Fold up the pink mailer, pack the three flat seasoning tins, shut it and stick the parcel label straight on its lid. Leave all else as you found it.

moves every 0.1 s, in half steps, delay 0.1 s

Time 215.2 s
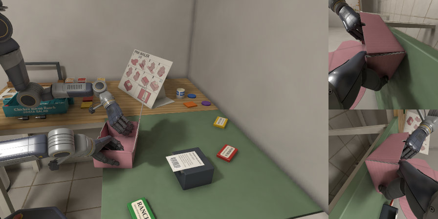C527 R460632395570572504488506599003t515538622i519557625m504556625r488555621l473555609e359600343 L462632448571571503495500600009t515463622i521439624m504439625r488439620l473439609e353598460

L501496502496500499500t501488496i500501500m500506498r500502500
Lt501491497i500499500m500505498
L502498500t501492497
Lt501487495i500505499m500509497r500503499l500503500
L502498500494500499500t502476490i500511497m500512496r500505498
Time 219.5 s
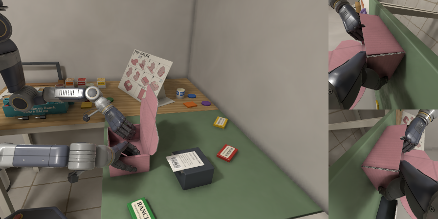C527 R476632390570570513481500598007t513534623i521556625m504557626r487557622l472557610e373598353 L465633441568571520471500596007t513464623i521441624m503441627r488441621l473441610e350599454

R498498500t500496500i500505500m500505500r500505500l500505500 L498498500t500503500i500495500m500495500r500495500l500495500
R498490500t501488501i500512501m500513500r500513500l500512500 L496490501t501513501i500487501m500487499r500490500l500488500
R502462499500502502500t501481501i500520501m500517500r500517500l498521500 L495458503498494501500t501521501i500479501m500485499r500487500l501484500
R505428497498504508500t501475501i500525501m500520500r500522500l498526500 L495424505496486509500t501525501i500476501m501483500r500482501l499479500
R495404486499514520500t501474500i500527500m500522500r500525500l498525497 L485404511488474522500i500485500m501483499r500486501l500485500
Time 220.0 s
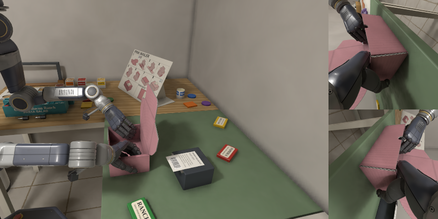C527 R477629390569571512482500598034t514522624i521571625m504571626r487572622l472571610e374597353 L465629441567572521470500595035t514477624i521426625m503428626r488429622l473426610e350599453

R487400468498528533500t501476499i500523500m500527500r500524500l501521493 L472402520482464531500i500495500r500488500e535492533
R490418438502536533500t501483498i500514499m500521499r501517500l502513494 L465428535475454533500l500497499e526492527
R497440411507540529500i500508499m500512499r500509499l501508496 L463460549470446530500m500499500e510496511
R501458393510540525500t500497499i500504499r500505499l500504498 L463478557469442525500e500500502
R506466390510542525500 L463486559469442525500
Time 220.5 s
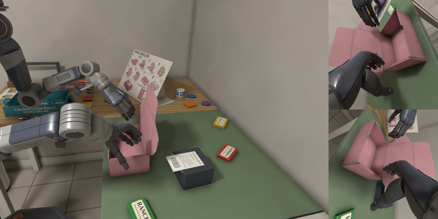C527 R475607376551586499508497600096t515489623i521604625m504605625r488604622l472603603e382594357 L457609449538589524438505578068t514495625i521412625m504411625r488411622l473412609e355598459

R526470401512546526500e562472509 L462490561468444523500
R551474420514550528500 L466492564468444523500
R582482458514548528500 L473494568470442523500
R604490495512546526500 L480496565471446524500
R615494518511544523500 L488498542482468514500
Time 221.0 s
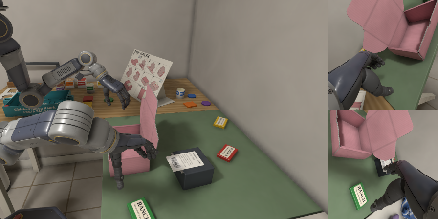C527 R485600353525597494550492586096t515488623i521606624m504606625r487607621l472604602e400585359 L447607465507599507405504532068t515495625i521412625m504412625r488411622l473411609e356597460

R614496530509540521500 L494500515495488505500i500499500
R605498540510538519500
R594498546510538517500
R558498533506524510500 L497498497
R519498515
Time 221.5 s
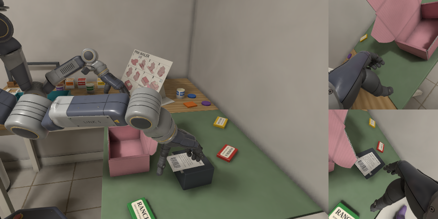C527 R516600363500600500581500558096t515488623i521606624m504606625r487607621l472604602e422562359 L445607470500600500402500517068t514495625i521411625m504412625r488411622l473411609e357597461

hold
hold
hold
hold
hold
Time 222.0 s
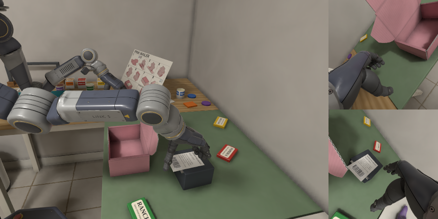C527 R517600364500600500582500557096t515488623i521606624m504606625r487607621l472604602e422562359 L445607470500600500402500518068t514495625i521411625m504412625r488411622l473411609e357597461

hold
L496498499
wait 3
L500498500
L506492499499502498500
L515480498499502494500e510492527
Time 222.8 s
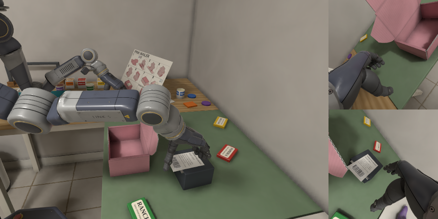C527 R517600364500600500582500557096t515488623i521606624m504606625r487607621l472604602e422562359 L445607470500600500402500518068t514495625i521411625m504412625r488411622l473411609e357597461

L525470498500502492500e511486546
L529464501500504492500e514478559
L528464503499504494500e514470569
L523472508e508464576
L511484513500500500500e499458578
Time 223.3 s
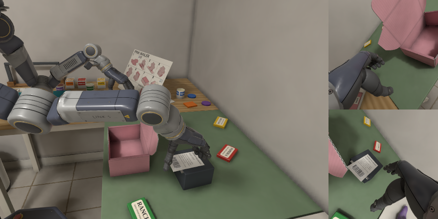C527 R517600364500600500582500557096t515488623i521606624m504606625r487607621l472604602e422562359 L452599471506600500402506520068t514495625i521411625m504412625r488411622l473411609e360592474

L500494516499500504500e492456574
L493504519501498506500e488458565
L489508518501496506500e488464551
L488508516501496506500e489472534
L492504508499498504500e495484519
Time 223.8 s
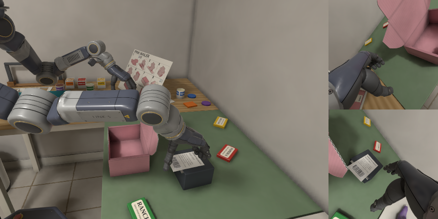C527 R517600364500600500582500557096t515488623i521606624m504606625r487607621l472604602e422562359 L452599475502600500402502519068t514495625i521411625m504412625r488411622l473411609e357582492

L496500501
hold
L499498498
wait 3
L497498497
hold
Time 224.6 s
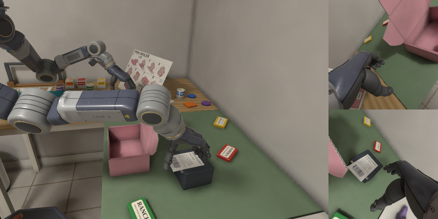C527 R517600364500600500582500557096t515488623i521606624m504606625r487607621l472604602e422562359 L451599476500600500402500518068t514495625i521411625m504412625r488411622l473411609e356580494

hold
hold
B503498502
B511493508
L500498498 B521487515
B530481521
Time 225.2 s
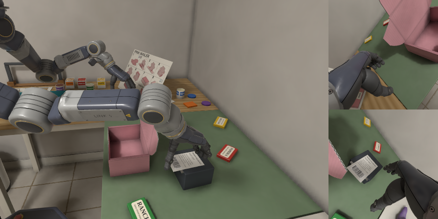C527 R519599366501600499581500559096t515488623i521606624m504606625r487607621l472604602e428562359 L452599477501600500401501517068t514495625i521411625m504412625r488411622l473411609e359580493

B538476527
B545472531
B550470535
B552469537
B552468537
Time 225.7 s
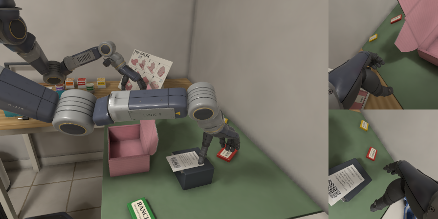C527 R544600374500600500575500566096t515488623i521606624m504606625r487607621l472604602e451562359 L466599479500600500400500507068t514495625i521411625m504412625r488411622l473411609e370580486

B551469536
B548471534
B543474531
B536477526
L494498501500500500500 B528482520
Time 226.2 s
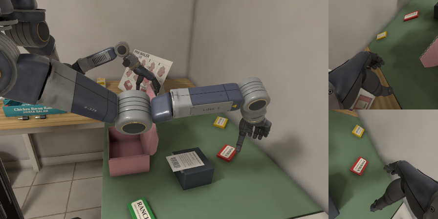C527 R574600391500600500565500576096t515488623i521606624m504606625r487607621l472604602e483562364 L483599484500600500400500493068t514495625i521411625m504412625r488411622l473411609e385580478

B518488513
B509495506
hold
hold
hold
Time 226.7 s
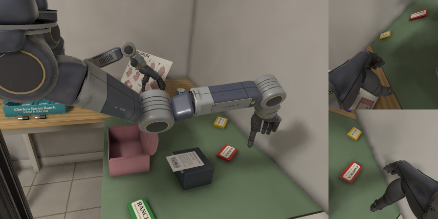C527 R583600397500600500562500579096t515488623i521606624m504606625r487607621l472604602e493563366 L488599487500600500401500489068t514495625i521411625m504412625r488411622l473411609e391580476

hold
hold
hold
hold
hold
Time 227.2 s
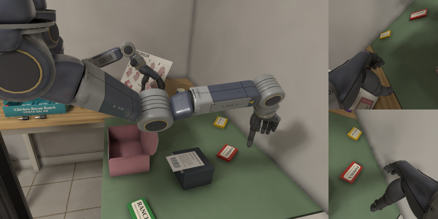C527 R583600398500600500562500579096t515488623i521606624m504606625r487607621l472604602e494562366 L488599487500600500401500489068t514495625i521411625m504412625r488411622l473411609e391580477

hold
R485526529
R471554561
R463568575
R463564575
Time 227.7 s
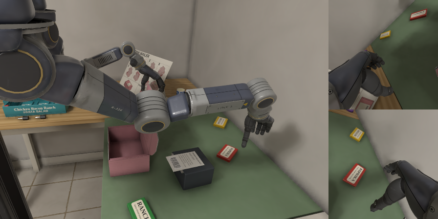C527 R580606404500600500562500579096t515488623i521606624m504606625r487607621l472604602e491565368 L487599487500600500401500489068t514495625i521411625m504412625r488411622l473411609e391580477

R462564573
R465560566
R478536540502500500500
hold
hold
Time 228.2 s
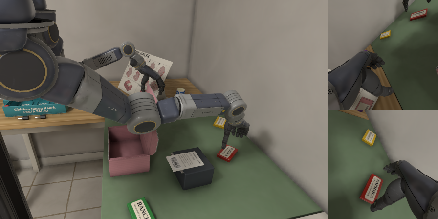C527 R571621422500600500562500579096t515488623i521606624m504606625r487607621l472604602e485568371 L487599487500600500401500489068t514495625i521411625m504412625r488411622l473411609e391580477

hold
R499498498
hold
R499510498
R499528496
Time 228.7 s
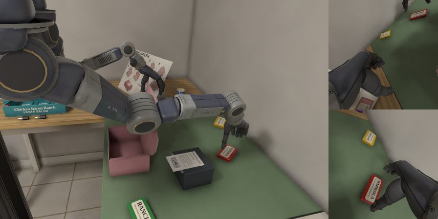C527 R571622422500600500562500579096t515488623i521606624m504606625r487607621l472604602e485568371 L487599487500600500401500489068t514495625i521411625m504412625r488411622l473411609e391580477

R499540494
R499540494
R499534496
R499528498
R499524498
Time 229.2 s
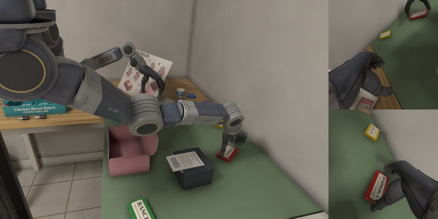C527 R571632422500600500562500579096t515488623i521606624m504606625r487607621l472604602e487568369 L487599487500600500401500489068t514495625i521411625m504412625r488411622l473411609e391580477

R499520498
R499512498
hold
hold
hold
hold
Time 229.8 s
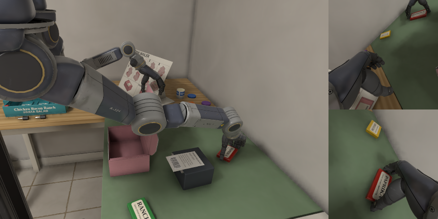C527 R572636422500600500562500579096t515488623i521606624m504606625r487607621l472604602e489566368 L487599487500600500401500489068t514495625i521411625m504412625r488411622l473411609e391580477

hold
hold
R497496495
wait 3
R497502497t500510501i500492501m500492500r500491500l501494503
Ri500488501m500488500r500487500l501491505
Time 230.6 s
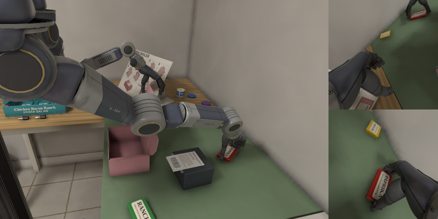C527 R571636422500600500562500579096t515488623i521605624m504606625r487606621l472604603e489567368 L487599487500600500401500489068t514495625i521411625m504412625r488411622l473411609e391580477

Rt500508501i500493501m500489500r500489500l500495503
R499498498t500507502i500499501m500502500r500499500
Rt498515503i500497502m500502501r500498501
Rt498523503i500492502m500500501
Ri500490502m500496500
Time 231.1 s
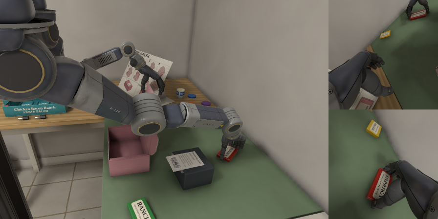C527 R571636422500600500562500579092t515494624i521601625m504601626r487600621l473596607e489567368 L487599487500600500401500489068t514495625i521411625m504412625r488411622l473411609e391580477

Rt500519502i500489502r501496501
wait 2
R497490495r500497501
R497476495
R497454497
R498434500
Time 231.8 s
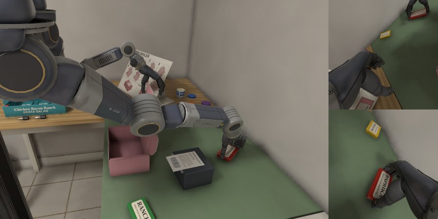C527 R571634421500600500562500579091t515495624i521600625m504601625r487600622l473595607e488568368 L488599487500600500401500489068t514495625i521411625m504412625r488411622l473411609e391580477

R498420500
R496418499e495488519
R499446498
R499480498
hold
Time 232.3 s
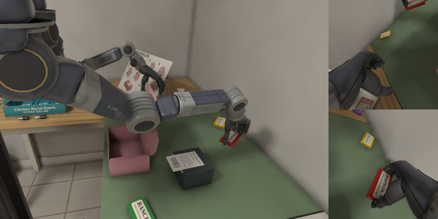C527 R571616422500600500562500579091t515495624i521600625m504601625r487600622l473595607e485567372 L487599487500600500401500489068t514495625i521411625m504412625r488411622l473411609e391580477

hold
hold
R469494466500494500500
R440490434500488500500
R423490417500484500500
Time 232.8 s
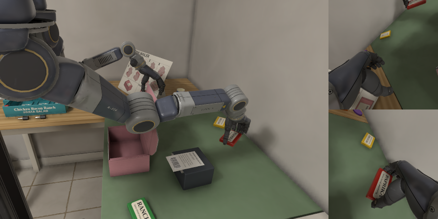C527 R569616419500600500561500580091t515495624i521600625m504601625r487600622l473595607e482570372 L488599487500600500401500489068t514495625i521411625m504412625r488411622l473411609e391580477

R420490413500482500500
R419492410500482502500
R419490412500484502500e452544468
R419490412500484502500
R419490412500482502500
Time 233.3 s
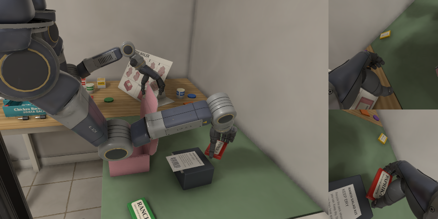C527 R548613396501600500548499588091t515495624i521600625m504601625r487600622l473595607e466586363 L487599487500600500401500489068t514495625i521411625m504412625r488411622l473411609e391580477

R419490410500482502500
R420490408500484502500
R417490410500484502500
R414492415500482502500
R410494422500482502500
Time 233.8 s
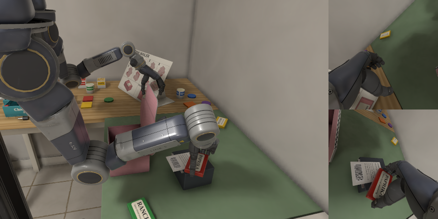C527 R527610373501600500534499594091t515495624i521600625m504601625r487600622l473595607e454596350 L487599487500600500401500489068t514495625i521411625m504412625r488411622l473411609e391580477

R404494431500482502500
R394496443500484502500
R387498456500484502500t499519502i499489502m501496501r501498500
R385500466500482502500
R384500476500482502500e394476388
